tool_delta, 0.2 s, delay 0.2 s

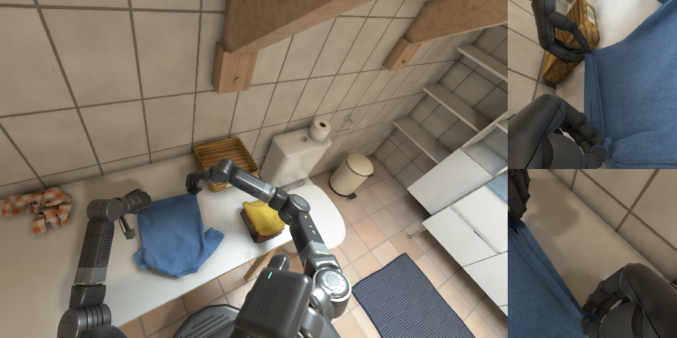R -45 937 586, -8 97 -22, -79 7 60, 0, tips 16 43 122, 21 56 125, 4 55 124, -12 52 122, -27 54 110. L -224 938 482, -13 96 24, -71 8 -70, 0, tips 15 -41 123, 20 -56 125, 4 -54 125, -12 -50 122, -27 -52 110. Base. Camera 994, 18 76 62, 97 -23 0

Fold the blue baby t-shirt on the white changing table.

R490516516503499500501t500505498i500494498m500500500r500500500l500501500 L490498522498499497501t501492497i500507498m500501499r500500500l500500500
